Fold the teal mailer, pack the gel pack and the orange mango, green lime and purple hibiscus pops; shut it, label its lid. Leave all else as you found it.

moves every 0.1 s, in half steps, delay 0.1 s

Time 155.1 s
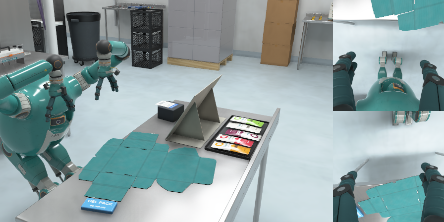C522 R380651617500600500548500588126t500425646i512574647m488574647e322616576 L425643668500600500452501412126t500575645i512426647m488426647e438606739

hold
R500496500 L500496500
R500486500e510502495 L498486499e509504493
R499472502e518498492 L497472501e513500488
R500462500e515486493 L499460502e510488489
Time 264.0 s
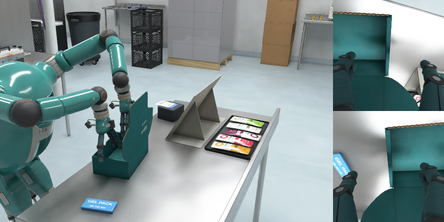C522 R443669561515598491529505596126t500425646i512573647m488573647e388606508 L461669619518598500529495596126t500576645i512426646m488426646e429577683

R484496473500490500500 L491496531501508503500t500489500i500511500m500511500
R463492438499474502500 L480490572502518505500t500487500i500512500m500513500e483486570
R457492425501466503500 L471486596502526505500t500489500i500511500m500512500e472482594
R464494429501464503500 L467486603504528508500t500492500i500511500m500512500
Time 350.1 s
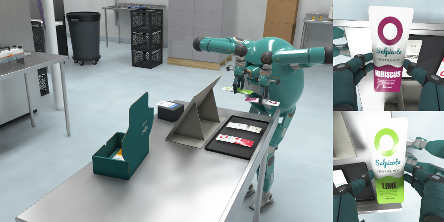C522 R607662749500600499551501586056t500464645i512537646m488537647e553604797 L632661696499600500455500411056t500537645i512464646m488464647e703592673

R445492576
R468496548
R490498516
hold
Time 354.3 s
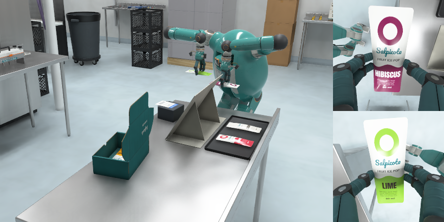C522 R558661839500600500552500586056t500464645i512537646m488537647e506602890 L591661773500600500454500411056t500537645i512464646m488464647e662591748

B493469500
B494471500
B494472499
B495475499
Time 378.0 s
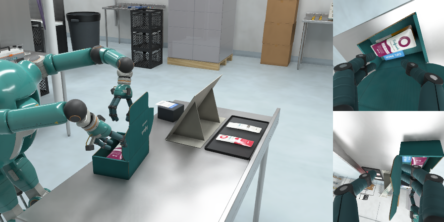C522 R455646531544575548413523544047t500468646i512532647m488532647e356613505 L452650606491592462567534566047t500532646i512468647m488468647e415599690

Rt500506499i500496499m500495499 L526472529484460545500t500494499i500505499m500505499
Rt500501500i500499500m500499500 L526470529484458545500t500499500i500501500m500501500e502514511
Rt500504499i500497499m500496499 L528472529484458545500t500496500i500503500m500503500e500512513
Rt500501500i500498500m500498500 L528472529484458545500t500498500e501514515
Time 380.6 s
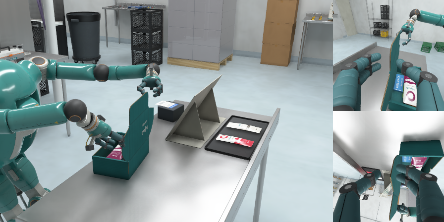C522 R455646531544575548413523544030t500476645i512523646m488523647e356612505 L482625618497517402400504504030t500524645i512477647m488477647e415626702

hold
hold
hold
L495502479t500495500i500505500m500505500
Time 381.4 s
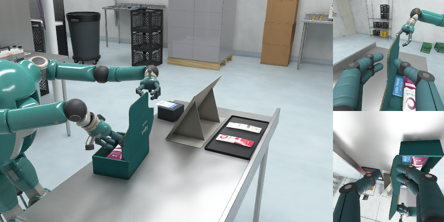C522 R455645531544575548413523544030t500476645i512523646m488523647e356612505 L480626609497517402400503504019t500519645i512482647m488482647e415627699

L499502491t500495500i500506500m500506500
L502502501500498500500t500495500i500506500m500506500
Lt500495500i500506500m500506500
Lt500495500i500506500m500506500
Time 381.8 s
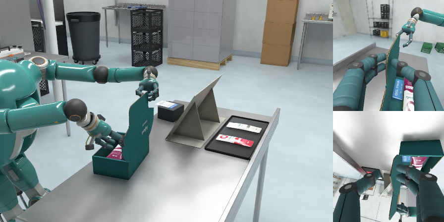C522 R455645531544575548413523544030t500476645i512523646m488523647e356612505 L480626607497517402400503503008t500514645i512488647m488488647e415628697

Lt500495500i500506500m500506500
Lt500499500i500502500m500502500
L500500500499502497500t500491495i500508496m500508496
L498502499495506479500t500481490i500515492m500515492
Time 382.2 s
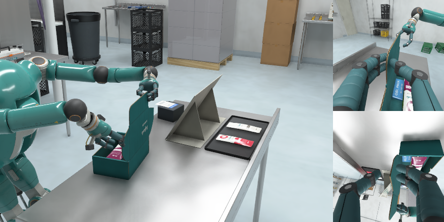C522 R455645531544575548413523544030t500476645i512523646m488523647e356612505 L480626607498517402400503503001t500510646i512493648m488493648e415628698

L497504501489512460500t500475485i500520489m500519489
L497508503487514448500i500520489
L499512502488514447500i500521488m500517491
L499516504491512448500t500476486i500523488m500516492
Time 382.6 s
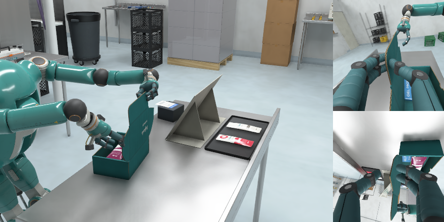C522 R455645531544575548413523544030t500476645i512523646m488523647e356612505 L479626607493511401406533510000t500508645i512492647m488496645e415631695

L497520503494512447500i500524487m500515492
L492526504495510445500e499510497
L492532505495510445500i500527486m500514493e495512507
L492536505496508445500
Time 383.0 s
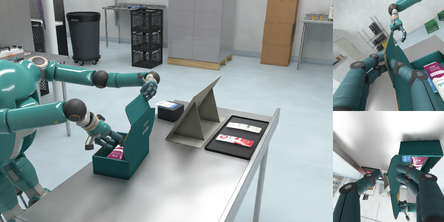C522 R455645531544575548413523544030t500476645i512523646m488523647e356612505 L477628607489508401424563514000t500508644i512490647m488497645e415632692

L492536505497506444500
L492532505497506444500i500523488m500517491
L494530504497506444500
L497532503499504444500
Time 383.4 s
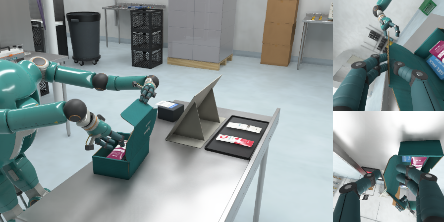C522 R455645531544575548413523544030t500476645i512523646m488523647e356612505 L475633608486509401462591513000t500508645i512493646m488495646e414636693

L499532502499502444500
L501532503498500446500
L504530501498500446500
L506532500499498444500
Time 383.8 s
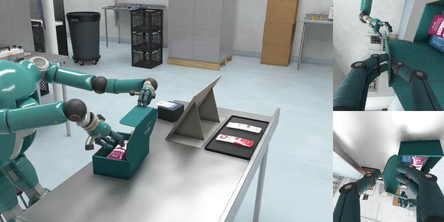C522 R455645531544575548413523544030t500476645i512523646m488523647e356612505 L474639608489511401502599511000t500508645i512493646m488494646e413641695

L509530499497496444500e491520512
L511530500495496445500
L509526499494496453500
L499510504501498492500
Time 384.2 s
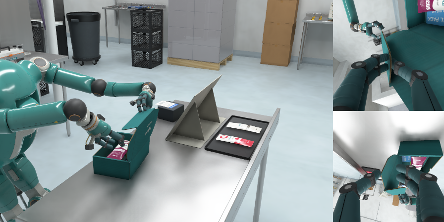C522 R455645531544575548413523544030t500476645i512523646m488523647e356612505 L475644608495510401541591507000t500508645i512494646m488495646e411645696

L487490506507502534500
L482478508506502553500i500520490
L482476508504502559500
L485476507504502559500
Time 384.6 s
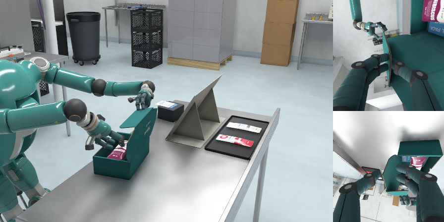C522 R455645531544575548413523544030t500476645i512523646m488523647e356612505 L472641609491511401520598509000t500508645i512494646m488494646e411646698

L487476506504500559500e503484514
L490476505502498560500e502486518
L492478505501498556500
L495488502502498535500
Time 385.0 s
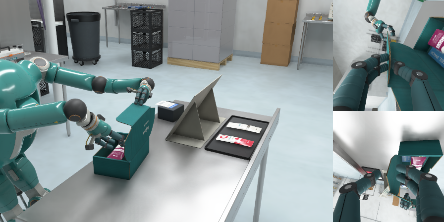C522 R455645531544575548413523544030t500476645i512523646m488523647e356612505 L470636610488507401477597510000t500508645i512494646m488494646e411643701

hold
hold
hold
R505512508501500504500 Lt500487493i500510495m500509496
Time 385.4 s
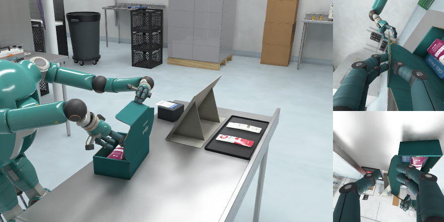C522 R455645531544575548413523544030t500476645i512523646m488523647e356612505 L469634610488507401467594511000t500508645i512494646m488494646e411642702

R510522514502500507500 Lt500501500i500501500m500501500
R509518512 Lt500502500i500499500m500499500
Lt500502500i500497500m500498500
Lt500503500i500496500m500497500
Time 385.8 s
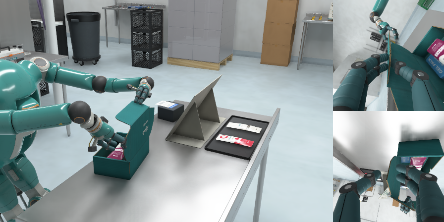C522 R457648533542576549413520544030t500476645i512523646m488523647e358613507 L469635610488507401467594511001t500511645i512493646m488493647e411642702

L501500504t500507500i500491500m500491500
L503498522t500512500i500486500m500483500
L506496543m500487500
L507496551499502496500
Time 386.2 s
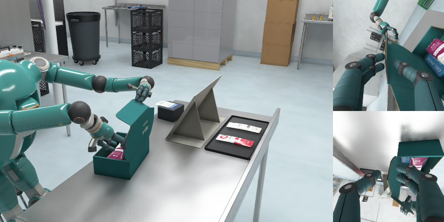C522 R457648533542576549413520544030t500476645i512523646m488523647e358613507 L470634613488507401467594511021t500520645i512482646m488481646e411642703

L507496551502504490500t500503500m500498500
L508496543507510475500
L510496538513516458500
L509496535514518450500
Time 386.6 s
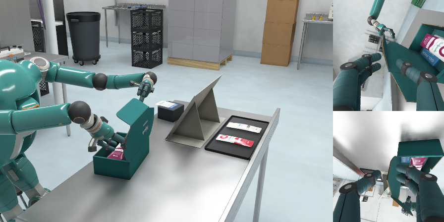C522 R457648533542576549413520544030t500476645i512523646m488523647e358614507 L471634624484513402481597516030t500524645i512477646m488477647e411640706

L509498535515518446500
L509498535516518444500
L509496533515520446500
L507496532515520446500
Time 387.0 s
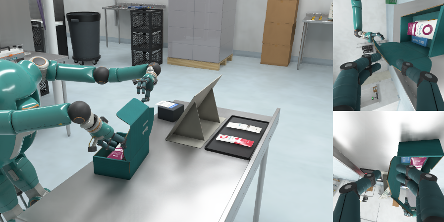C522 R457648533542576549413520544030t500476645i512523646m488523647e358613507 L473634632479531407524594526030t500524645i512477646m488477647e414630704

L507496532516518444500e502462511
L509498535516518444500e499468521
L509496535515518446500
L507500534515518446500
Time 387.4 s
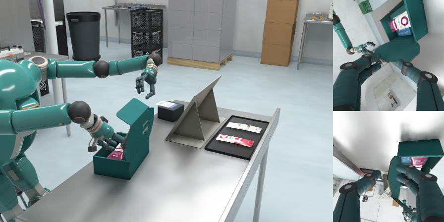C522 R457648533542576549413520544030t500476645i512523646m488523647e358613507 L475633639483549415563572529030t500524645i512477646m488477647e414622705

R502498501 L507494532516520444500
L507498532515520446500
L509500527515520448500
L516512510514522450500
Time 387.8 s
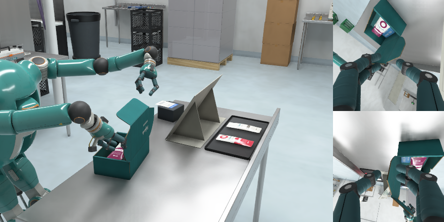C522 R457648533542576549413520544030t500476645i512523646m488523647e358614507 L477633647495564423590537524030t500524645i512477646m488477647e413620711

L522526487515526452500
L530540464516530457500
L536546449515532459500
L538550443515534459500
